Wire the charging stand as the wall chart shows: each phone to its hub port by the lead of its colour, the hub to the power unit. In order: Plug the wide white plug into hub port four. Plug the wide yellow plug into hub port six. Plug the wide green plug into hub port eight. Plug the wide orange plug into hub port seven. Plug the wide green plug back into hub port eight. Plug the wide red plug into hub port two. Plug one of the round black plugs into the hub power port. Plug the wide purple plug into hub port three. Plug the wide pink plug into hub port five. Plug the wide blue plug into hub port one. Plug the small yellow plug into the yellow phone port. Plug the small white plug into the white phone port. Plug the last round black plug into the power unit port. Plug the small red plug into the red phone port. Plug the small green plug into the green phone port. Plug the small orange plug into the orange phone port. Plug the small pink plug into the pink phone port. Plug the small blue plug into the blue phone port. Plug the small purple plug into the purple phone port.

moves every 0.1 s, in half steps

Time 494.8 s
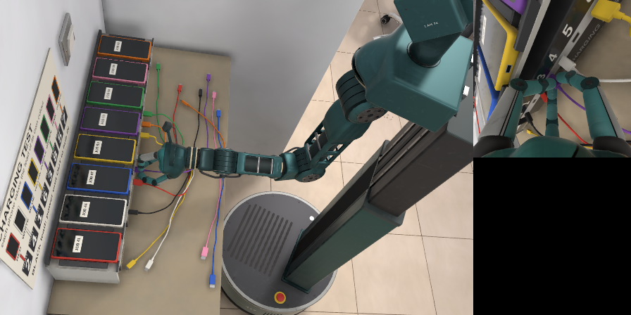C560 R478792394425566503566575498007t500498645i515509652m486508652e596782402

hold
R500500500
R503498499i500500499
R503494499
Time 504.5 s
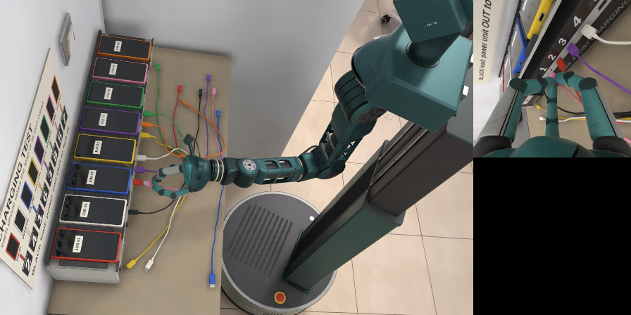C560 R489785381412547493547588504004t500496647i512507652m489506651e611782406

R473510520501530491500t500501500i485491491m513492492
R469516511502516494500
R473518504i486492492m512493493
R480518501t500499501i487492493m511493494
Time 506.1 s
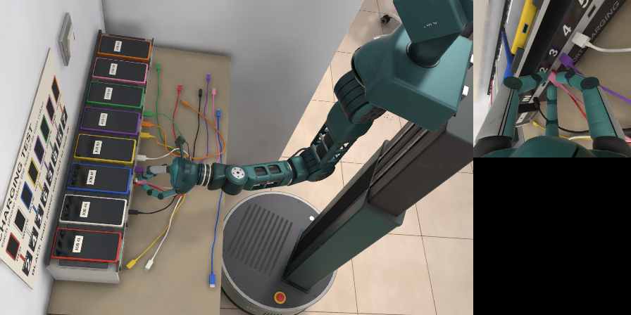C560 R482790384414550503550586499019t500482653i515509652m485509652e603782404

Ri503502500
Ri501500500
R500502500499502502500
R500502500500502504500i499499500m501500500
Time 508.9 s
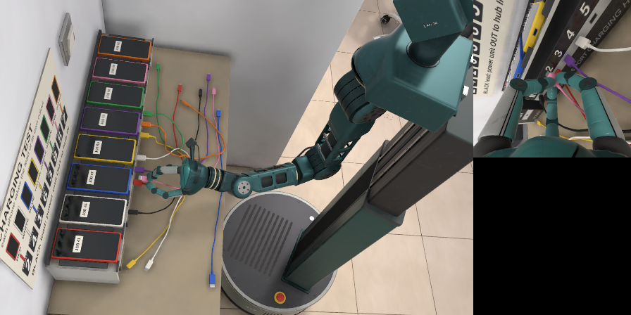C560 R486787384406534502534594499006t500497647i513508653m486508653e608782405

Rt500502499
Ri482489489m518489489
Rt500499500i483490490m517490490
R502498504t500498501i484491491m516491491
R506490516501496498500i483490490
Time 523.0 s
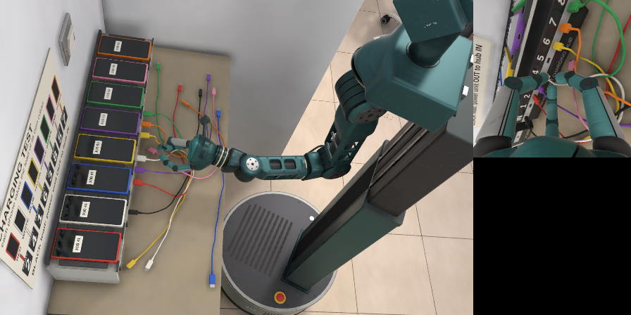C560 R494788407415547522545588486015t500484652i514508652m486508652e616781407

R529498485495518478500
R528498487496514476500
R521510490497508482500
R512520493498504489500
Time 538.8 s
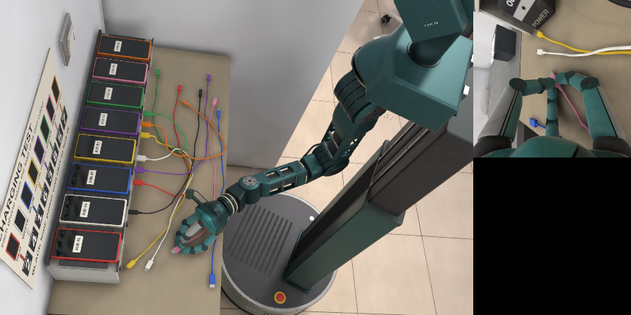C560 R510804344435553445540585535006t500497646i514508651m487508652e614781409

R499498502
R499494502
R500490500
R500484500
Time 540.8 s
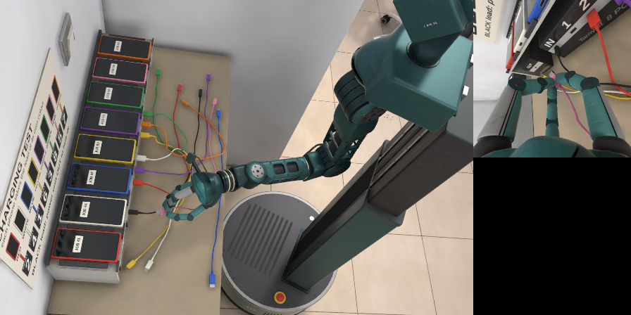C560 R498785366417545468542589516007t500496646i514508651m487508652e615781408

R455498614496550509500
R461506605497546512500
R467512588500536512500
R471516567502528508500
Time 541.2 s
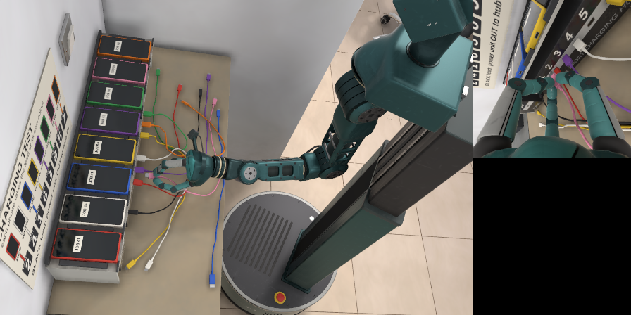C560 R489785388408538496538592501007t500496646i514508651m487508652e613782406

R470520540
R471522515500506500500
R476518504500502500500
R488514500
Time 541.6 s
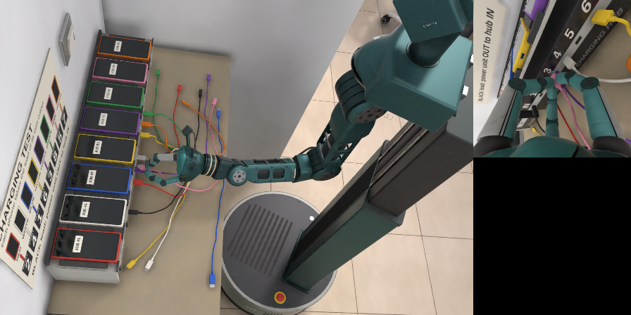C560 R483789394407537502537593499007t500496646i514508651m487508652e608782404

R496508500
hold
hold
hold
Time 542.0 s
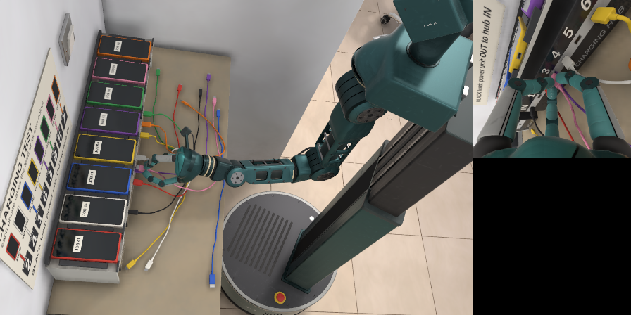C560 R482790394407537503537593499007t500496646i514508651m487508652e607782404

hold
hold
R501502503
hold
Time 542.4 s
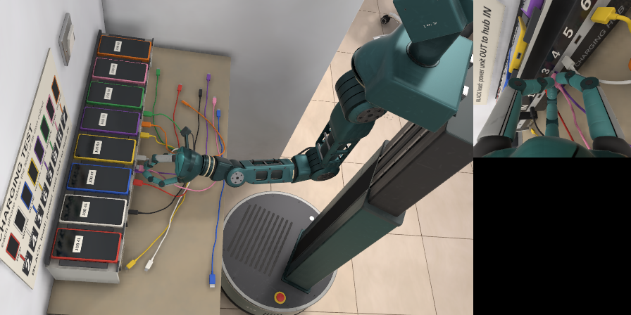C560 R482790394407537502537593499007t500496646i514508651m487508652e607782404

hold
hold
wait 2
R502500501t500499501i485491492m515491491
R503502502t500495503i491495496m509495495
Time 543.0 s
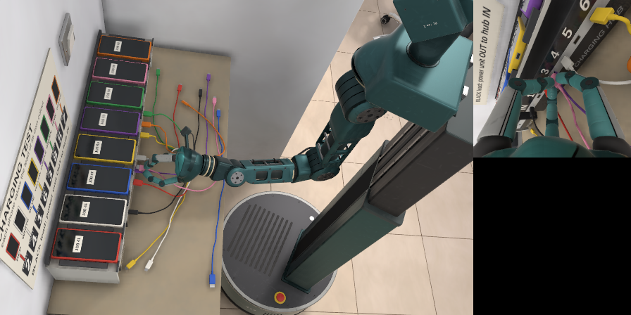C560 R483790394407537502537593499007t500496646i514508651m487508652e608782404

R503502502t500489506i499499500m501499500
Rt500488506i502501501m498501501
Rm498501501
Rt500496501m498501500
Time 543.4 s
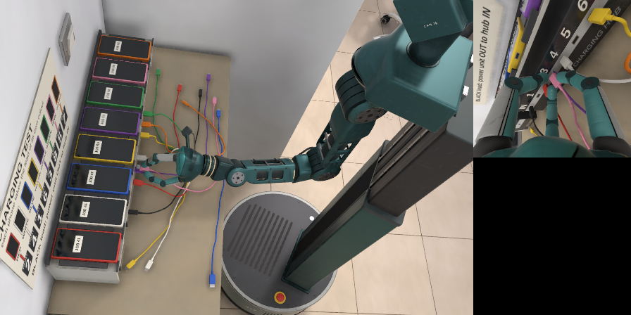C560 R483790394407537502537593499018t500484653i515509652m485509653e608782404

hold
R500502500
R500502500
R500502500m501500500
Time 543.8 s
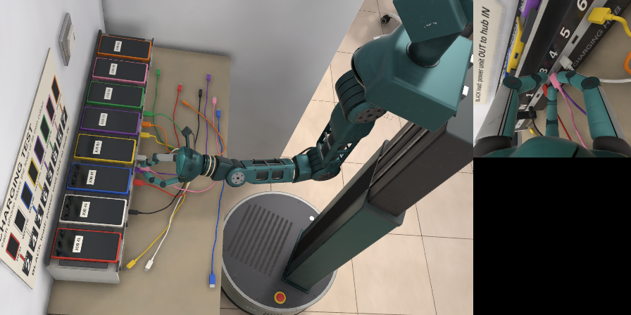C560 R483791394407537502537593499020t500482652i516509652m483510653e608782404

R500504500
hold
Ri501500500
hold
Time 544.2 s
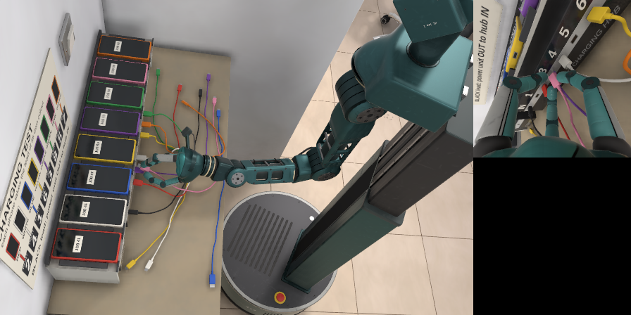C560 R483791394407537503537593499020t500482652i516509652m484509653e608782404

hold
hold
Rm501499499
Rt500504500i496498500m505497500
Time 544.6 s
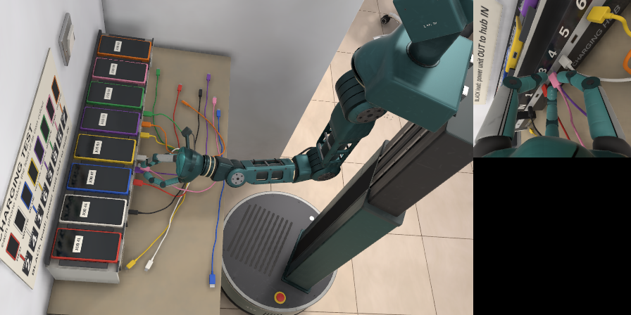C560 R483791394407537502537593499020t500482652i516509652m484509653e608782404

R500502500t500505500m501500500
Ri500500499
Rt500503498i494497497m506497497
Rt500507496i488493494m513493494
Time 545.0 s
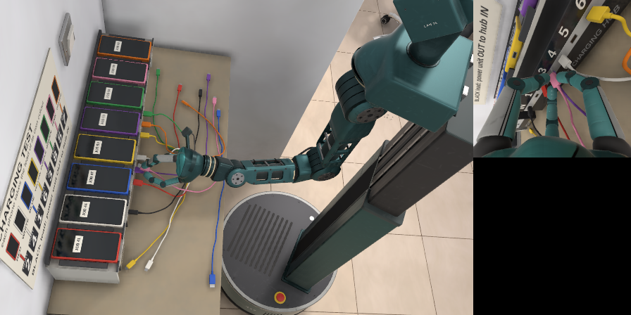C560 R483791394407537502537593499015t500487652i515509652m485509653e608782404

Rt500511494i482490491m519489490
Rt500511495i481489490m520489489
Rt500506497i482489489
hold
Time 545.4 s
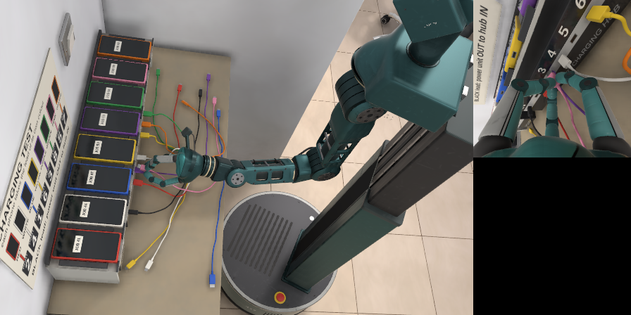C560 R483791394407537502537593499005t500499646i513508652m487508652e608782404

Rm518490489
Rt500499500i483490489
Ri483490490
R502500501
R502498501t500501500i482490489m519489489
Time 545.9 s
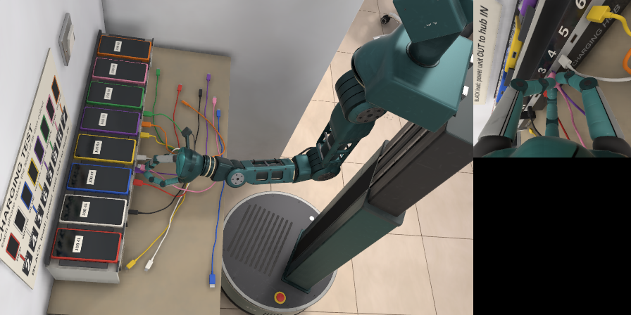C560 R483791394407537502537593499006t500498646i513508652m486508652e608782404

hold
R501496498
R503494499
R507490500m518489489
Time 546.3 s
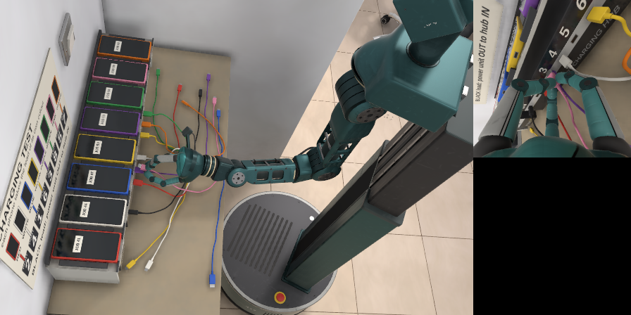C560 R483791394407537502537593499005t500498646i513508652m486508653e609782405

R510486499i483490490
R513482499t500499500
R513486499m518490490
R507492500
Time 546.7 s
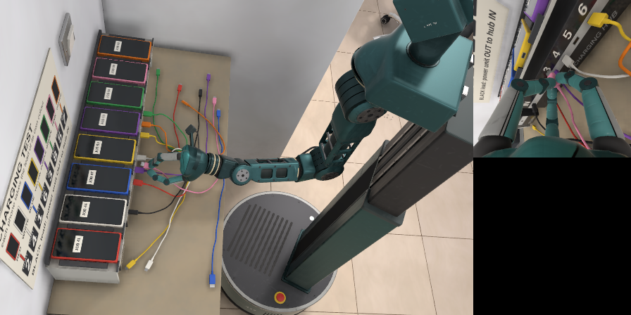C560 R486788394407537502537593499006t500498646i513508652m486508653e611782405

Rt500501500m518489489
R500500500m519489489
hold
hold
R507490512499496497500m518490489
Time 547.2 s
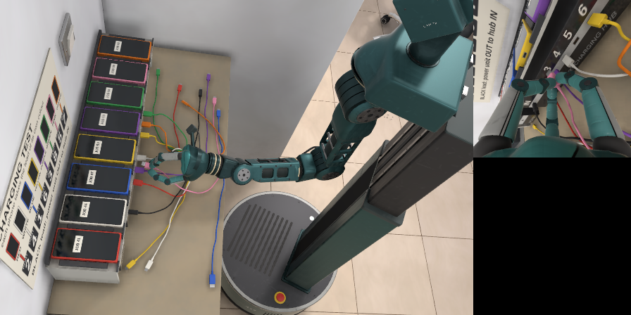C560 R486787394407537502537593499005t500498646i513508652m486508653e611782405

R513482525501494491500t500499500m517490490
R513480539500490486500i484491491
R510484544500488481500
R506494554502490475500i483490490
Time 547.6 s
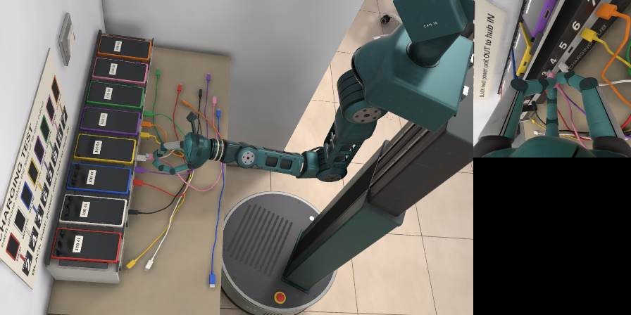C560 R489784401411546496546589502006t500498646i513508652m486508653e614782403

R502506556503494473500t500501500m519489489
R502526552501496472500i482490489
R497536541500498474500
R484536525501500484500
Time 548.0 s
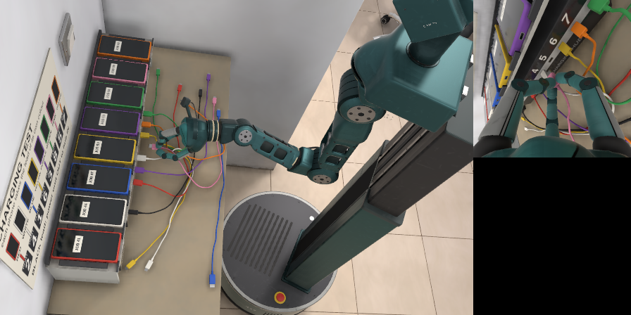C560 R489788411422562493562578505005t500498647i513508652m486508653e608782402

R472528510502500494500i483490490m518490489
R480518501m517490490
Rt500499500i484491491
hold
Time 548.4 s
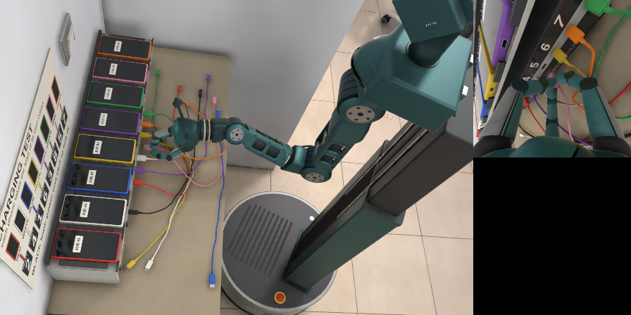C560 R485793413424564494564577505006t500498647i513508652m486508653e604782403

hold
Rt500501500i483490490m518490490
R498500499t500502499i481489489m519489488
R494500498498502499500
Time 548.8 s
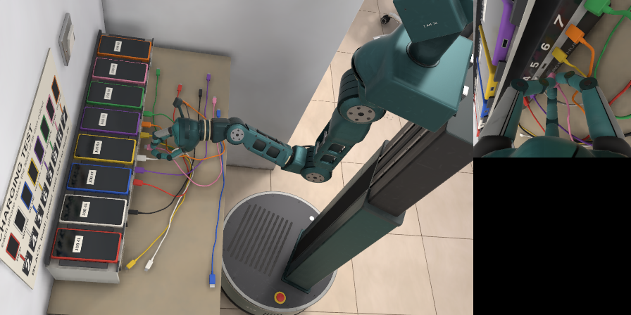C560 R485792413424564494564577505005t500498646i513508652m486508653e604782403

R488498497499504497500m519489489
R488498497499504497500i482490489
R491498499i482490490
R493500500t500500501m518490490
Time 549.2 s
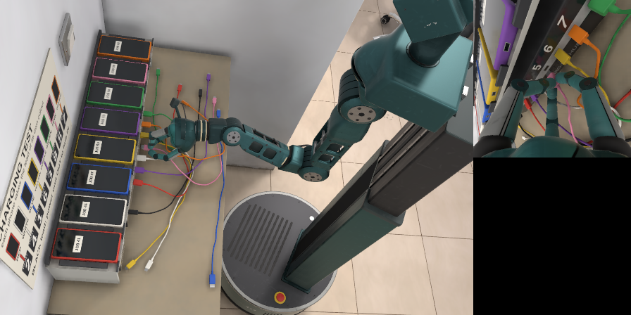C560 R483792412424565495565576503005t500499646i513508652m486508653e602782404

R493500500i483490490
R493500500
R493500500i484490491
R493500500t500499501i485491492m516491492
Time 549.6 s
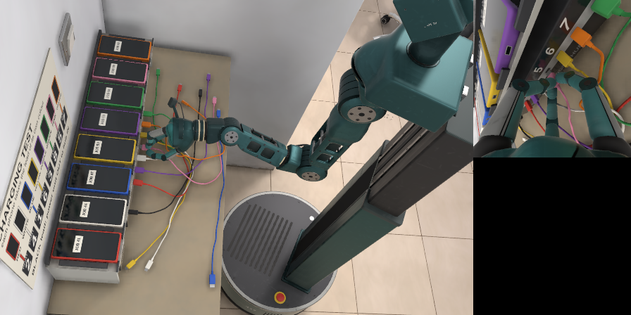C560 R482792412424565495565576503005t500499647i513508653m486508653e600782404

R493500500t500498501i486492492m515491492
R493500500t500497501i487492493m514492493
R493500500t500497502i488493494m513492494
Rm513493494
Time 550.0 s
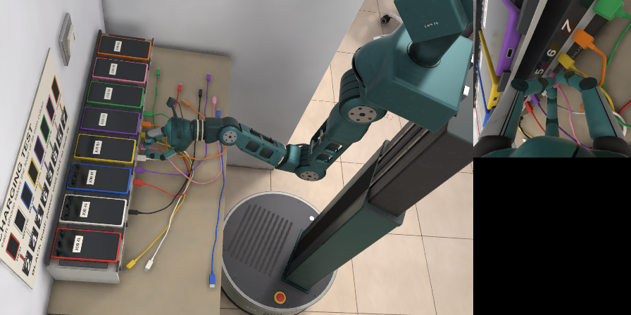C560 R481792412425565495565576503007t500496648i514508653m486508653e599782404

Rt500499501
Rt500493504i497498500m504498499
Rt500493503i496498500
Rm505497498
